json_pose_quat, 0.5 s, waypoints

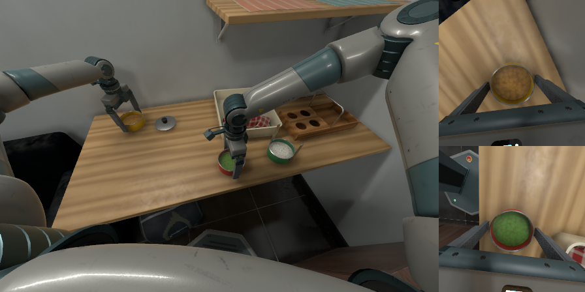R 452 9 32, 0 0 -100, 94 35 0, 128. L 628 536 32, 0 0 -100, 100 1 0, 128. Base. Head 8 52. Camera 130 13 547, 61 8 -79, 14 -99 0
{"right": {"position": [0.452, 0.009, 0.032], "rotation": [0.001, -0.571, -0.821, 0.002], "gripper": 0.128}, "left": {"position": [0.628, 0.536, 0.032], "rotation": [0.001, -0.705, -0.710, 0.001], "gripper": 0.128}, "base": [0.000, 0.000, 0.000], "head": [0.140, 0.908]}

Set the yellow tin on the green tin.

{"right": {"position": [0.452, 0.009, 0.022], "rotation": [-0.001, -0.571, -0.821, 0.001], "gripper": 0.127}, "left": {"position": [0.627, 0.536, 0.023], "rotation": [0.000, -0.704, -0.710, 0.000]}}
